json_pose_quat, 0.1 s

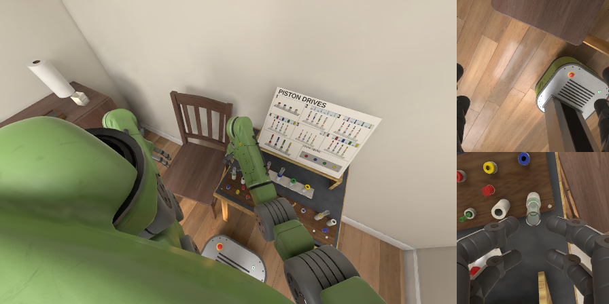R 457 181 129, 0 -1 -100, 20 98 -1, 24, tips 19 -20 147, 18 20 147, -18 20 146, -18 -20 146. L 259 504 185, 0 0 -100, 51 -86 0, 126, tips 18 74 147, 18 -74 147, -18 -74 147, -18 74 147. Base. Camera 95 36 822, 49 26 -84, 47 -88 0
{"right": {"position": [0.457, 0.181, 0.129], "rotation": [0.002, -0.102, -0.995, 0.003], "gripper": 0.024, "thumb": [0.019, -0.020, 0.147], "index": [0.018, 0.020, 0.147], "middle": [-0.018, 0.020, 0.146], "ring": [-0.018, -0.020, 0.146]}, "left": {"position": [0.259, 0.504, 0.185], "rotation": [0.001, 0.965, 0.263, 0.001], "gripper": 0.126, "thumb": [0.018, 0.074, 0.147], "index": [0.018, -0.074, 0.147], "middle": [-0.018, -0.074, 0.147], "ring": [-0.018, 0.074, 0.147]}, "base": [0.000, 0.000, 0.000]}

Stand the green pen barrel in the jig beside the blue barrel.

{"right": {"position": [0.457, 0.182, 0.126], "rotation": [-0.001, -0.098, -0.995, 0.001], "middle": [-0.018, 0.020, 0.147], "ring": [-0.018, -0.020, 0.147]}, "left": {"position": [0.259, 0.505, 0.184]}}
